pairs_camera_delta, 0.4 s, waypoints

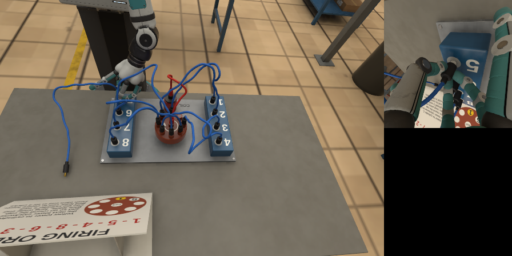R -276 -128 814, -53 66 53, 54 74 -40, 14, tips 0 -15 146, 99 -32 140, 9 13 146, -8 12 146, -97 -32 142. Base. Camera 1537, 12 -53 -84

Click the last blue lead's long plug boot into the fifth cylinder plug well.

position x=+0 y=+3 z=+7 grip=-13 thumb thumb_x=+0 thumb_y=+27 thumb_z=-20 index index_x=-8 index_y=+3 index_z=+5 middle middle_x=-14 middle_y=-21 middle_z=-17 ring ring_x=+15 ring_y=-20 ring_z=-17 little little_x=-3 little_y=-1 little_z=-2
